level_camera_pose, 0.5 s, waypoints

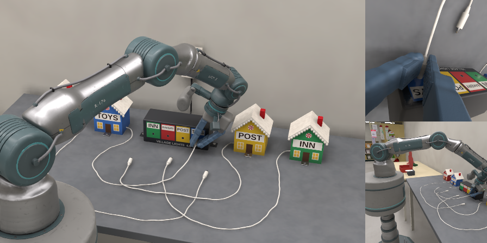R 53 1039 1644, -41 91 10, -88 -42 22, 7. Base. Camera 1080, 1 51 86, 100 -1 0
R513760661459591510412458522007 B500500500

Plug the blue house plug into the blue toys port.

R513759661459591510412458522022
